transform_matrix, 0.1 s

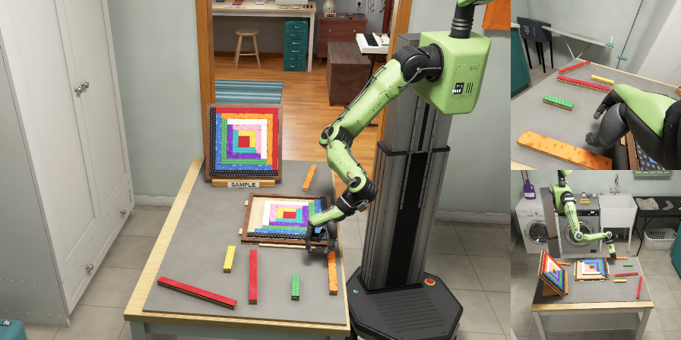R 410 -552 67, 31 -16 -94, -35 -94 5, 18, tips 15 24 124, 15 70 126, 7 44 74, -10 40 66. Base. Camera 1503 -943 946, -87 16 -47, 18 98 0
matrix: 0.885 -0.347 0.310 0.410 -0.309 -0.937 -0.164 -0.552 0.348 0.049 -0.936 0.067; gripper: 0.018; thumb: 0.015 0.024 0.124; index: 0.015 0.070 0.126; middle: 0.007 0.044 0.074; ring: -0.010 0.040 0.066
base: 0.000 0.000 0.000

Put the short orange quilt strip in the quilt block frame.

matrix: 0.884 -0.346 0.313 0.409 -0.309 -0.937 -0.164 -0.552 0.350 0.049 -0.935 0.067; thumb: 0.015 0.023 0.125; index: 0.015 0.070 0.125; ring: -0.010 0.040 0.065
base: 0.009 0.000 0.055
